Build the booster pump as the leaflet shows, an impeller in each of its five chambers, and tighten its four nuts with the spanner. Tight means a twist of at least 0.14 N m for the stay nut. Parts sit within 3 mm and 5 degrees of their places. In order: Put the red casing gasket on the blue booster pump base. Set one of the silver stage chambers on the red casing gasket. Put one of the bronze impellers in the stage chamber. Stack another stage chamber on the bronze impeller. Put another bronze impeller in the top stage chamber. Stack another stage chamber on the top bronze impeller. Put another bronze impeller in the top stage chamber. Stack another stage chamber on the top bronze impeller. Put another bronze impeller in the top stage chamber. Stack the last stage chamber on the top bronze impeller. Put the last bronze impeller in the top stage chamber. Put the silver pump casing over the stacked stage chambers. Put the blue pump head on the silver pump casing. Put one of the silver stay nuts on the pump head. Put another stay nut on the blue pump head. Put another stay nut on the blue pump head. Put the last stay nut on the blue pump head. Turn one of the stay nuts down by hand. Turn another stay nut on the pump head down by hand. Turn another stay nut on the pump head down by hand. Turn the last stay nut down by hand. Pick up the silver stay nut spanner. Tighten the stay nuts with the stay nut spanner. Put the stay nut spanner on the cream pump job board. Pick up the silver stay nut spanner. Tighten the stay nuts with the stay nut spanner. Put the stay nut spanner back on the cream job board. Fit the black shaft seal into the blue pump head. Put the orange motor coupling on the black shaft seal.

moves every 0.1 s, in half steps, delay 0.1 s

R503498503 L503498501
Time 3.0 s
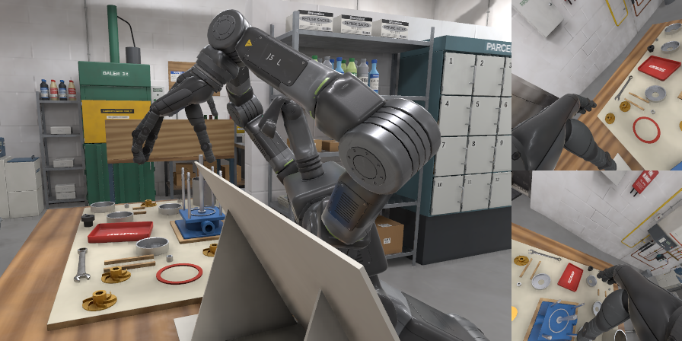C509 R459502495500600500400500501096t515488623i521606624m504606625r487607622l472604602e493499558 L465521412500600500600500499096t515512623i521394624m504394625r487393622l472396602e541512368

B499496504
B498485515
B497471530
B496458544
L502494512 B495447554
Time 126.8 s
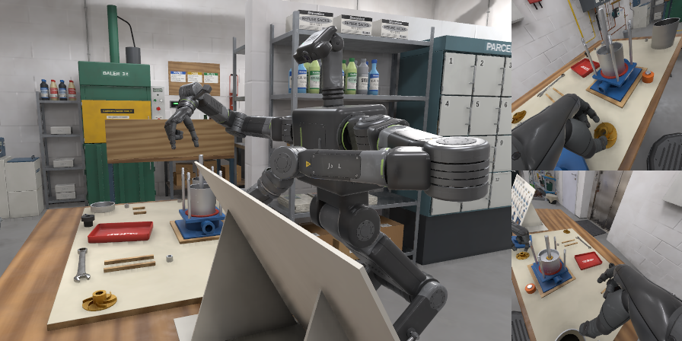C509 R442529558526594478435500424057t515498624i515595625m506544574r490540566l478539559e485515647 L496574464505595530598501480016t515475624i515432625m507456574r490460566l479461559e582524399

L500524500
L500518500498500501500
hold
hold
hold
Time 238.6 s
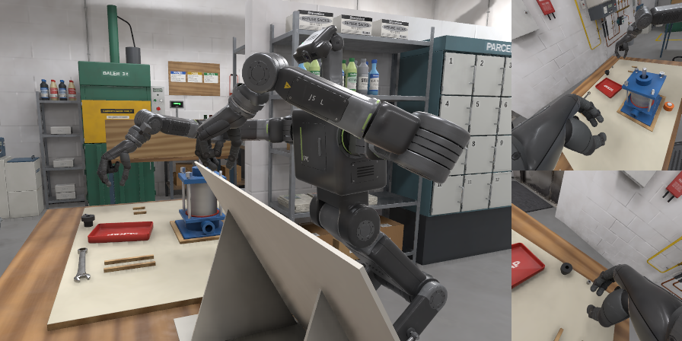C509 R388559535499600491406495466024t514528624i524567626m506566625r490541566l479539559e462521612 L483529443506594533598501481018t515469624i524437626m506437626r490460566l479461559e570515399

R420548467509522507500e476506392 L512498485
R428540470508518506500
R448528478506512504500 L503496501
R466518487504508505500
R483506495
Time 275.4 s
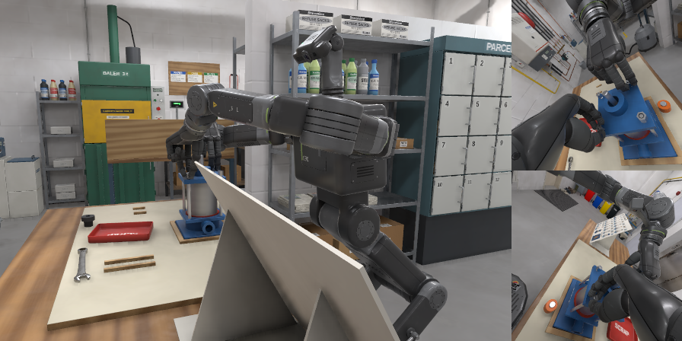C509 R470541514501600491513490401004t515537624i524554625m506557625r490540561l479540555e462527612 L458541485495600508555510417006t516464624i524442625m506443625r490460559l479460554e532508413

R504498501500602500500t501510497r500501497l500501498 L498498501500602500500
R504498499500608500500 L498498501501608502500
R504498499500616500500 L498498501500616500500r499499498l500499499e408496605
R504498499499602503500t500505498i499497499m500496498 L498496501500602500500t500495498i499503499m500503499r500499499
R502498499499558503500t500501500i500499500m500499500r500499501l500500501e489470438 L500496500500558500500t500499500i500501500m500501500r500500501l500500501
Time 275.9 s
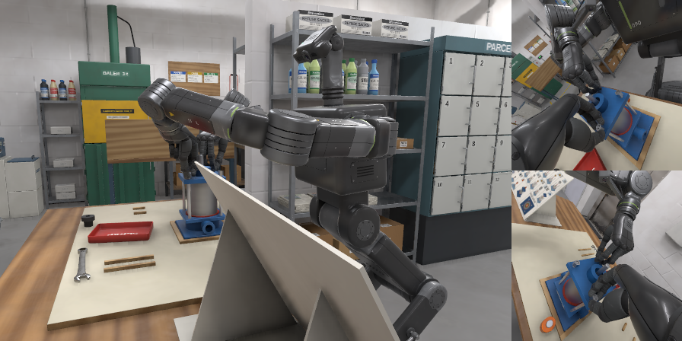C509 R471541513494600493432491427004t516537624i525555625m506557625r491541557l479541552e459520604 L457541485503599510471511405006t515464624i524442625m506443625r490459557l479459552e513513430

Rt500499500i500501500m500501500 L503496501498518501500t500501500i500499500m500499500l500501501
R503498501502500499500t500499500i500502500m500502500 Lt500502500i500499500m500498500r500501501
R503498501502476499500t500499500i500503500m500503500 L504498501498476501500t500502500i500498500m500497500
R501498504500432500500t500498500i500503500m500503500 L504500499498432501500t500502500i500498500e548506432
R499498504500400500500t500497500i500503500m500504500 L506500498500400500500m500498500
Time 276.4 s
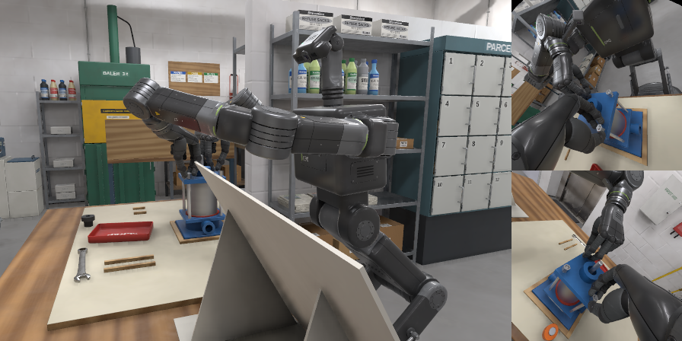C509 R471541513492599494419490443008t515535624i525557625m506559626r491540558l478541553e458516597 L457540485505599509452510413011t515466624i524440625m506441626r490459558l478459552e509512436

R499496504498388501500t500498500m500502500 L506498500500388500500i500499500m500498500r500500502l500500502e590496402
R501496502497392499500 L507498502503392501500t500501500r500500504l500500503
R498496501497396499500 L504496501503396501500r500501504l500501503e578462438
R496496501497402499500t500501500 L504496501503404501500r500502503l500500502
R497498499497406499500t499500500i499502500r500500503l501499502e494532470 L505496502501406502500r500501503l500500502
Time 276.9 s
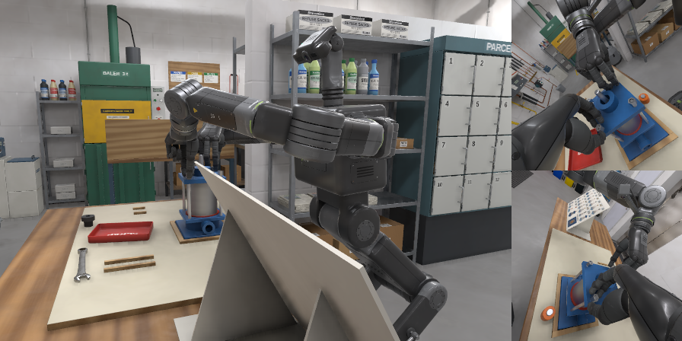C509 R471541514499600491490491401013t515532624i525560625m506562626r491540558l478541553e463524614 L457541485497600509534510407015t515468624i524439626m506438626r491460561l478460555e528509416

R500498500497410499500l500499504 L506498504501410502500
R499498498497414499500t500499500l500499504 L504496505501414502500r499499503l501501503
R498498501500414500500t500502500i500497500m500497500r499501506l500499505 L503498503501414502500t500498501i499503500m500504500l501501503
R499498498500410500500t500504500i500495500m500494500 L502498506500410500500t500496501i499506500m500506500e474490518
R499496498500404500500i500495500e492500441 L502498506500404500500t500495500e447520529
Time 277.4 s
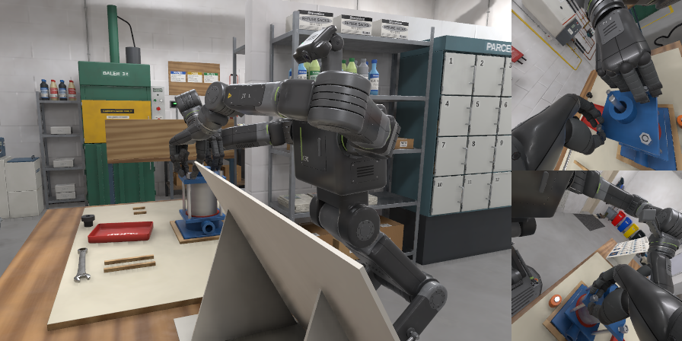C509 R470541514507599492560490421014t515533624i524561625m506562626r490540562l478539558e460530603 L458541485491600504589510455014t515468624i524439626m506438626r490460566l479461559e536496413

R499498498500418500500t500504500i500495500m500499499r500500501e491492416 L499496504501416502500t500493499i500501499m500506499
R500498500501454502500t500499500i500494500 L501496502501452502500t501496499i500502499m500502499
R503498501501502502500i499494500 L501496502500502500500t502492498i499504499m500503498r500499499l500500499
R503498503501552502500t500504499i499498499m500498500 L503498501499552498500t503487496i499506499m500504498r500500497l500500497e530514472
R503498503500584500500t501509498i498497498m500495499r500500498l500501498e504504547 L502500499499584498500t502489496m500503498l501500497e547498466
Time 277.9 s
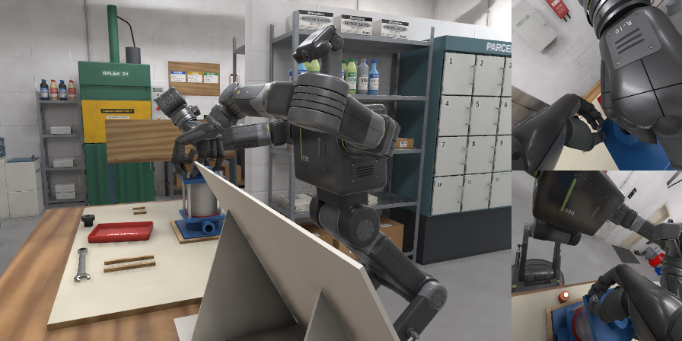C509 R470541513510599496591489459008t515534625i525555626m506559625r490540566l479539560e458529589 L458541485489599500599511502008t514465625i524442625m506443626r490460566l479461559e528498418

R503498503500594500500t501513496i498496497m500493498r500500497l501500497e514502593 L501498497500592500500t502490497r500500497e543500472
R503498503497592499500t501508498m500495498 L499496498501590502500i499507498m500503499r500500497l501499498
R503498503498586501500i499496498r500500497l501501497 L499496498503586501500t500490497i498508497m500504499l501500498
R505498502498588501500t501508498i499495498r500500497l501500497 L499496498501588502500t499489496r500500497l500500498
R505498502500590500500t501507498 L499498498501590502500t499488496i498508497r500499497l500500498
